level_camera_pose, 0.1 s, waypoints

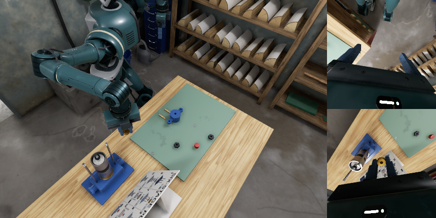R -124 652 394, 1 100 0, 94 -1 35, 23. L 6 665 1083, 0 100 0, 16 0 99, 110. Base. Camera 937, 2 79 61, 100 -2 0
R469663349501600500594499535023 L501666521500600500516500599110 B500500500

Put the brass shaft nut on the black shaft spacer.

R446663326500600500593500536000
